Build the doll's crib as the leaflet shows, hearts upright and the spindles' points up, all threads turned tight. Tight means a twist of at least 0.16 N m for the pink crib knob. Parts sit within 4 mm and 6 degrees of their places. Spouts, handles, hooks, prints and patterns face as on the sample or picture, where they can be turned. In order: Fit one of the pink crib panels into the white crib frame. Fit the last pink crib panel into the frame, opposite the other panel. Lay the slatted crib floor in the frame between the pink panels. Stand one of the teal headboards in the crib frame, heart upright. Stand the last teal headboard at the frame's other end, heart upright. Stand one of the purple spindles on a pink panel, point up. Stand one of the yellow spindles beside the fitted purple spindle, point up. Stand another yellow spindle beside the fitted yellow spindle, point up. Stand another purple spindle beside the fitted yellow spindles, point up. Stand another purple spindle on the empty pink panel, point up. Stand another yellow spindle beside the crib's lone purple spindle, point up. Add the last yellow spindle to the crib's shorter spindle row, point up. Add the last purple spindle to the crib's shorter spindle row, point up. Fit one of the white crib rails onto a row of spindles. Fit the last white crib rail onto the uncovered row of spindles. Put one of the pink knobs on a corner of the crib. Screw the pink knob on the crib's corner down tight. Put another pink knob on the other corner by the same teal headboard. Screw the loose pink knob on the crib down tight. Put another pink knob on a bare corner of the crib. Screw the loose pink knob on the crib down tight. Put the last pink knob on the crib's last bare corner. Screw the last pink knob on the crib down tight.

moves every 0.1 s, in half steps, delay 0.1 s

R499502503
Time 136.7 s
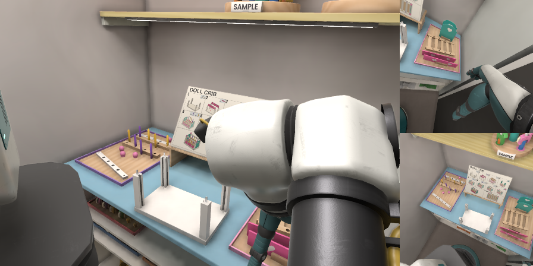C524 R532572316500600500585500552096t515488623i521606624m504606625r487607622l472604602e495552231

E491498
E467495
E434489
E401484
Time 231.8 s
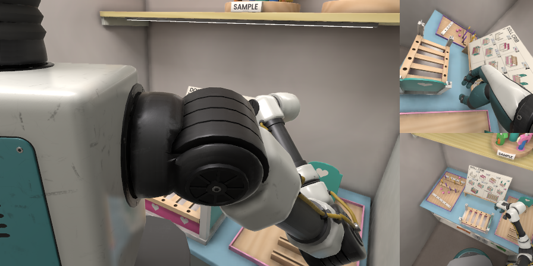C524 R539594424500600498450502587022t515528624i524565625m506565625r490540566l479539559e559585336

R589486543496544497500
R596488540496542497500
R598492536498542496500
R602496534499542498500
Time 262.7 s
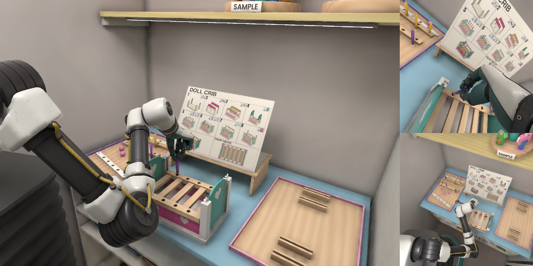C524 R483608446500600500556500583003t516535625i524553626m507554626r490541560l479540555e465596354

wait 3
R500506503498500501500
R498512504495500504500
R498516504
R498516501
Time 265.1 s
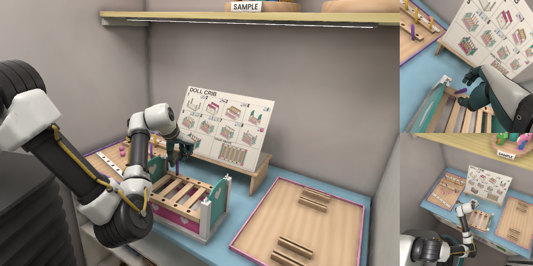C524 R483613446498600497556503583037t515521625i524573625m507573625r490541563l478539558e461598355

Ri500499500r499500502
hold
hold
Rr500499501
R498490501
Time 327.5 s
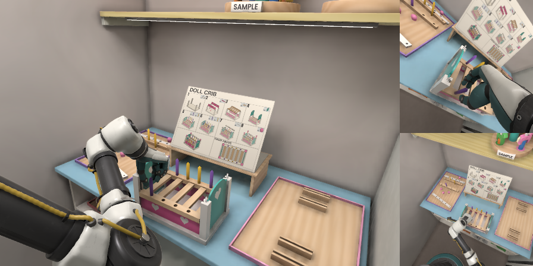C524 R465613416501600497556502583033t514523624i524570625m506571625r490541563l478540557e471586321

Rr500500502
Rr500500502
hold
hold
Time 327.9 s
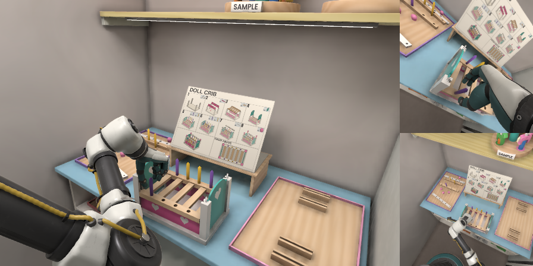C524 R465613416501600497556502583036t515521625i524572625m506573625r490541565l479539560e471586321

hold
R497498499
R497482499
R499460503
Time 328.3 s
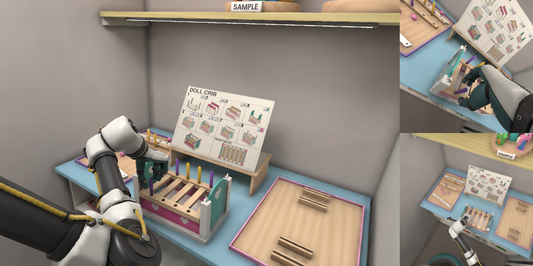C524 R465613416501600497556502583036t515521625i524572625m506573625r490541566l479539560e472586321

R499440520503500501500
R498432539
R496438562505500502500
R493452576506498504500
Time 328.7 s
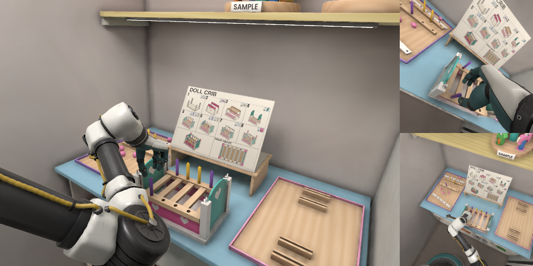C524 R465601421500600498556501583036t515521625i524572625m506573625r490541566l479539560e470585331

R492472569
R493486554503498501500
R496498529
R498500511502500499500
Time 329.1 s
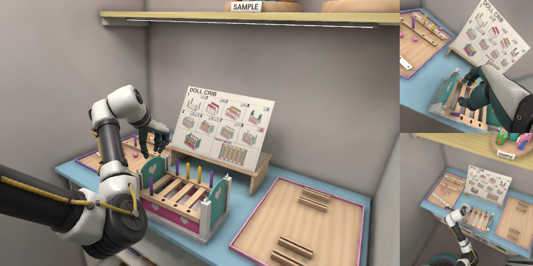C524 R464596433498600501555500583036t515521625i524572625m506573625r490541566l479539560e459589344

hold
hold
hold
B502499501
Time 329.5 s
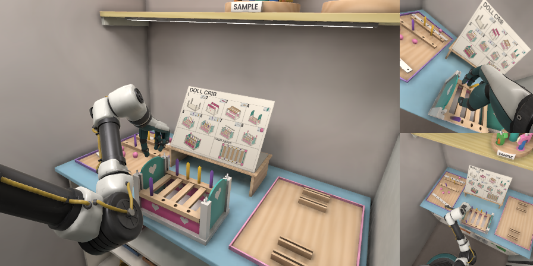C524 R464596434498600501556500583036t515521625i524572625m506573625r490541566l479539560e458589344

B507497503
B514494506
B522491509
B529489513
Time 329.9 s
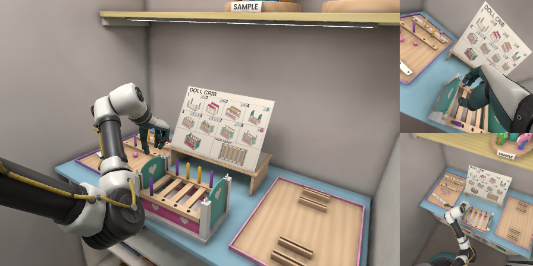C524 R463596440498600502554500584036t515521625i524572625m506573625r490541566l479539560e459589351

B535487516
B540485518
B544483519
B547481521
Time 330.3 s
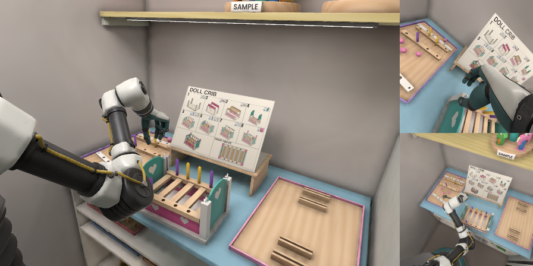C524 R460596463498600501550500587036t515521625i524572625m506573625r490541566l479539560e460589372

B549480522
B551480523
B550481522
B549482522
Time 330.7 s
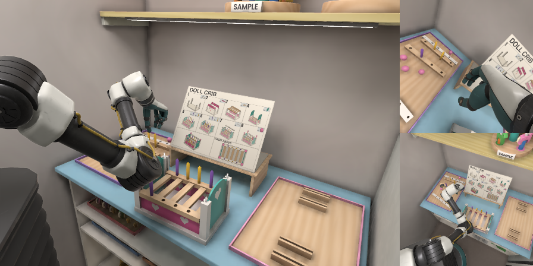C524 R454596491498600501544500590036t515521625i524572625m506573625r490541566l479539560e461589401

B546483521
B542484519
B537485516
B532487514
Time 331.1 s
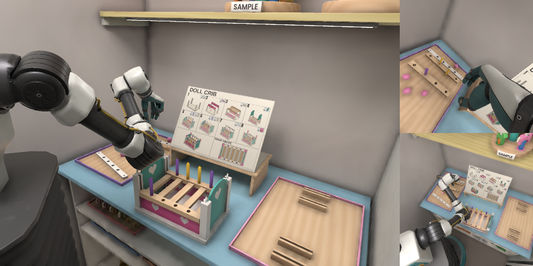C524 R448596514498600501539500592036t515521625i524572625m506573625r490541566l479539560e459590425

B525490512
B517493508
B510496505
hold
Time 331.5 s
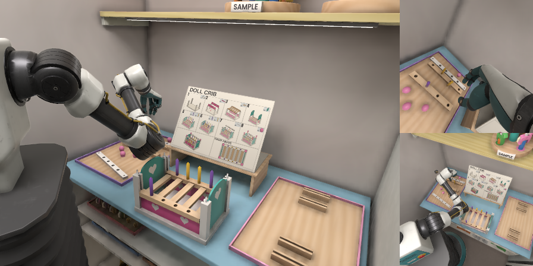C524 R444596525498600501537500593036t515521625i524572625m506573625r490541566l479539560e458589435

hold
hold
hold
hold
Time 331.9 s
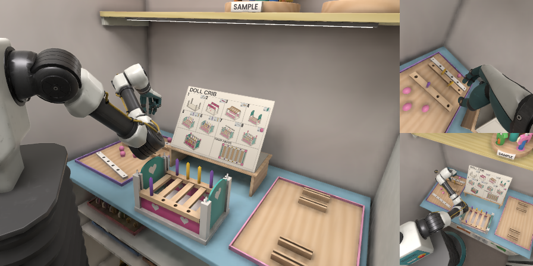C524 R444596525498600501536500593036t515521625i524572625m506573625r490541566l479539560e458589436

R489506522
R480514543502498502500
R470532569502496502500
R470550581502496500500
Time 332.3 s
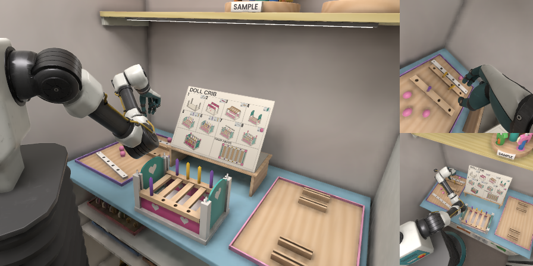C524 R441598532497600502535500594036t515521625i524572625m506573625r490541566l479539560e449591440

R471562587500498498500
R476568584499498496500
R485566573499500496500
R491562558499500496500
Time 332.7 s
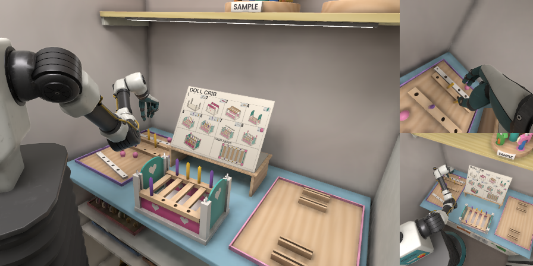C524 R437611549498600500534501594036t515521625i524572625m506573625r490541566l479539560e433589450

R496554537
R497544521
R499528508
hold
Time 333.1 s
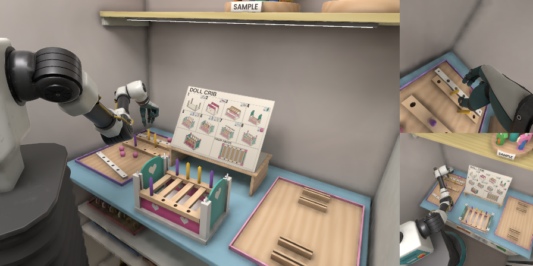C524 R436620554499600500534501594036t515521625i524572625m506573625r490541566l479539560e429587453

hold
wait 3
R500500498500500498500
R501498496
hold
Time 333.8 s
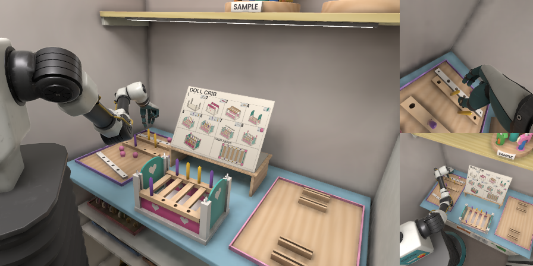C524 R436620555500600500534500594036t515521625i524572625m506573625r490541566l479539560e429587452

hold
hold
R500518500t500506500i500495500m501496500
R500534502
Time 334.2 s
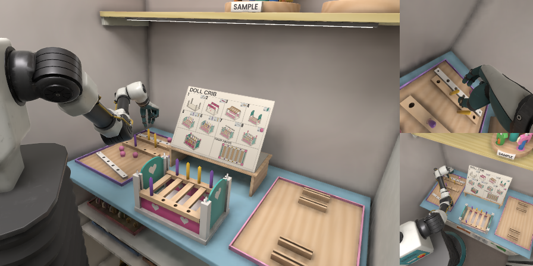C524 R437620554500600500534500594035t515522625i524571625m506572625r490541566l479539560e429587452

R498546500t500506500i500495500m500496500
R498544500t500505500i500495500m500496500
R498538498t500505500i500495500m500496500
R498532498t500505500i500495500m500496500
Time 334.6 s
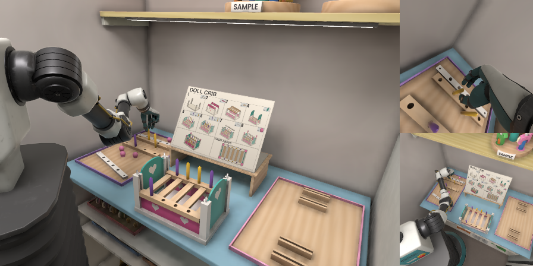C524 R437629555500600500534500594021t515529625i524564626m506567625r490541566l479539560e428588452

R498518498t500505500i500494500m500496500
R498508498t500505500i500494500m500496500
Rt500505500i500494500m500496500
Rt500505500i500494500m500496501
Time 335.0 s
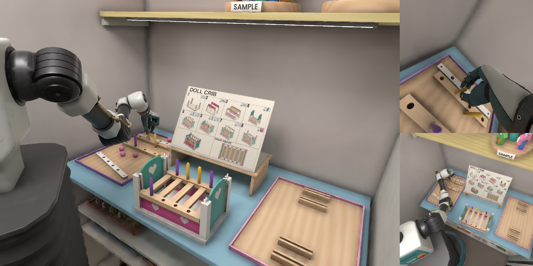C524 R437631555500600500534500594010t515535625i524558626m506562625r490541566l479539560e427588452

Rt500505500i500494500m500496501
Rt500500499i499499499m500495500
Rt500500499m500494499
Ri499500499m500494499
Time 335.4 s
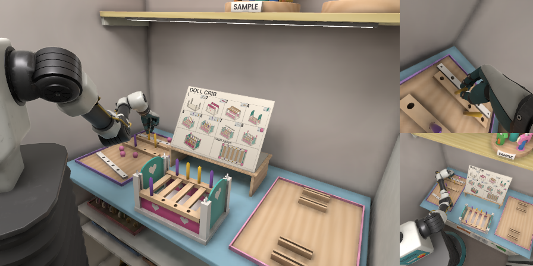C524 R437631555500600500534500594006t514536625i524556626m506556625r490541566l479539560e427588452

Rm500495500
Rt501503500m500500499
Rt501506498i499498499m500500499r500500498l500500498
R500488498r500500497l500500497
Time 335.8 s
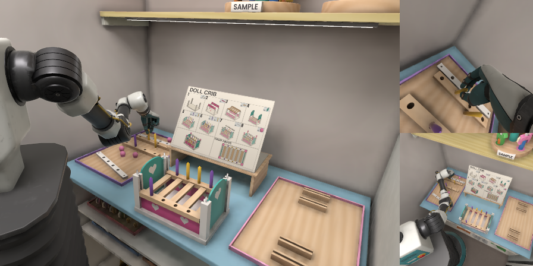C524 R437631555500600500534500594005t515536625i524556626m507555625r490541565l479539559e427588452

R500468498t500506498i499497499m500498499
R500438498t500504499r500500497l500501498
R501412496r500501498l500501498
R506392489502502500500r500501498
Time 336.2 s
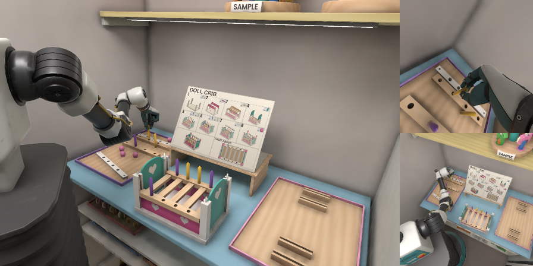C524 R437621555500600500534500594004t515536624i523556625m507555625r490541562l478540556e429587452

R511384482504504499500
R518384471504504499500
R526390460506506499500
R536400444508508499500
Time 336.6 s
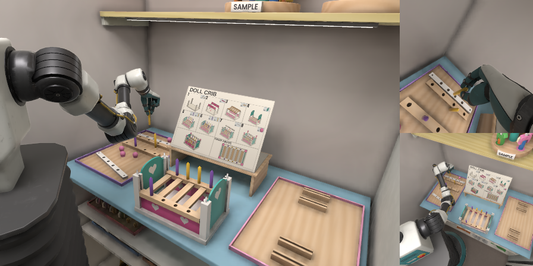C524 R440598550501600503537497593004t515536624i523556625m507555625r490541561l478540555e435585453

R542412431508512499500
R540432429506514499500
R533456436504514499500
R519482455
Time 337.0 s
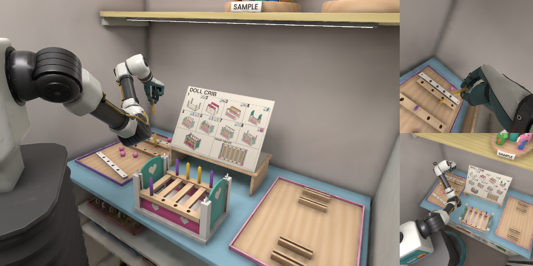C524 R448584538502600508545492589004t515536624i523556625m507555625r490541561l478540555e448586447

R510494474500504500500
hold
hold
R498502500
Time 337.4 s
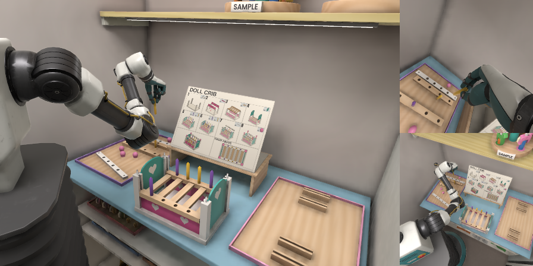C524 R449583535502600509546491588004t515536624i523556625m507555625r490541561l478540555e452585445

B499501499
B496504495
B489510486
Rt499505499i500497499 B480518474
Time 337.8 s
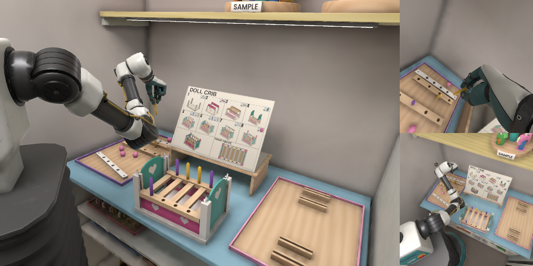C524 R451584532502600508548492588004t515536624i523556625m507555625r490541561l478540555e452585442

B472525464
R496496491 B466531456
B461537449
B457541443
